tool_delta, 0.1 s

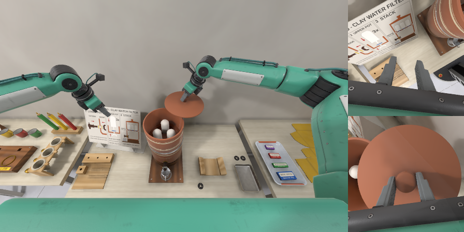R 62 413 508, -34 92 20, 62 5 79, 37. L -336 410 394, 12 97 20, 72 5 -69, 36. Base. Head 0 48. Camera 907, 0 75 67, 100 0 0

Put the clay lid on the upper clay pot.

R520457512498498495463 L499500500500500500500 B500500500
